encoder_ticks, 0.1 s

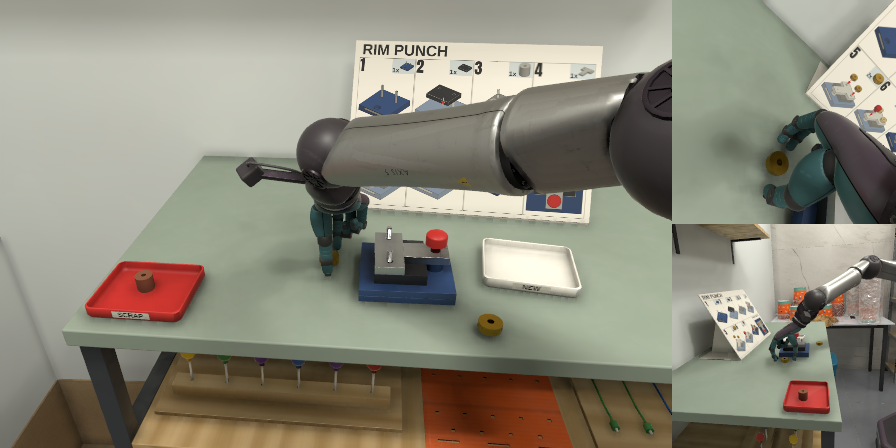R joints -25 80 47 41 97 -49 -117, 676 453 21, 0 0 -100, 99 16 0, 54, tips 15 12 125, 24 82 126, 6 80 126, -10 40 66, -21 39 60. Torso joints 705. Camera 57 288 444, 84 21 -50, 24 -97 -1
1763,2961,2578,2510,3147,1485,721,54,15,12,125,24,82,126,6,80,126,-10,40,66,-21,39,60,705

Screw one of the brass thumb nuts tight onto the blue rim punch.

1760,2969,2575,2506,3142,1491,725,51,15,14,125,24,79,126,6,78,126,-10,41,66,-21,39,59,705
